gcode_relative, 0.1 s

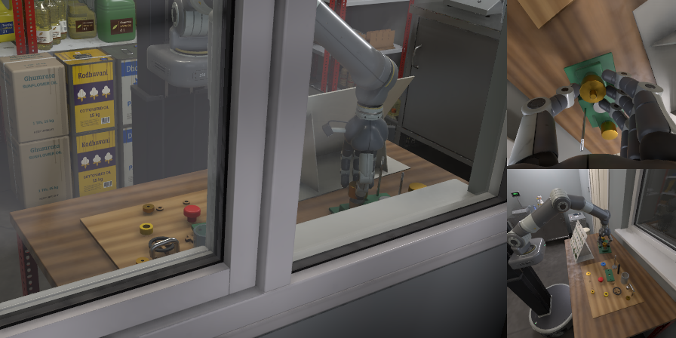R 716 94 919, 0 0 -100, -84 55 0, 42, tips 0 -31 176, 30 26 177, 0 34 179, -30 26 177. Base. Camera 1800 -945 1641, -75 51 -43, 54 84 6

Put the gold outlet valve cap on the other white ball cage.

G91 G1 X0.9 Y0.3 Z-5.1 A0.0 B0.0 C0.0 S27.2
